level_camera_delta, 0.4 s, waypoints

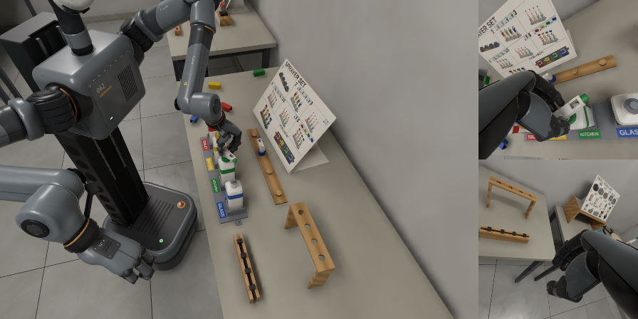R -227 636 235, 0 100 0, 94 0 -33, 28, tips 16 24 123, 26 69 124, 6 69 124, -13 40 66. L -45 754 682, -21 97 -15, -76 -25 -60, 25, tips 17 -26 124, 25 -68 125, 6 -67 125, -13 -40 67. Base. Camera 1720, 0 76 65, 100 0 0

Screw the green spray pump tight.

R500500500500500500499t500500500i500500500m500500500r500500500 L500502501500500500485t500493500i499509500m500510500r500500500
